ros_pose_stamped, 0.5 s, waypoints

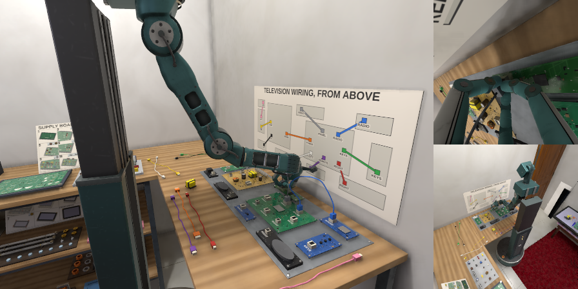R 563 120 833, 11 52 -85, -72 -54 -43, 8, tips 0 -17 150, -1 -1 148, -16 9 151. Base. Camera 97 -704 1294, 19 94 -28, 98 -22 -5
pose: {position: {x: 0.5627, y: 0.1197, z: 0.8326}, orientation: {x: -0.877, y: 0.392, z: 0.060, w: 0.271}}
gripper: {position: 0.0077}
thumb: {thumb_x: 0.0000, thumb_y: -0.0166, thumb_z: 0.1500}
index: {index_x: -0.0010, index_y: -0.0006, index_z: 0.1483}
middle: {middle_x: -0.0162, middle_y: 0.0094, middle_z: 0.1506}
base: {forward: 0.0000, left: 0.0000, turn_left: 0.000}

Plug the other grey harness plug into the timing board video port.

pose: {position: {x: 0.5657, y: 0.1221, z: 0.8385}, orientation: {x: -0.875, y: 0.385, z: 0.052, w: 0.290}}
gripper: {position: 0.0000}
thumb: {thumb_x: 0.0000, thumb_y: 0.0079, thumb_z: 0.1355}
index: {index_x: -0.0006, index_y: -0.0003, index_z: 0.1501}
middle: {middle_x: 0.0170, middle_y: -0.0092, middle_z: 0.1255}
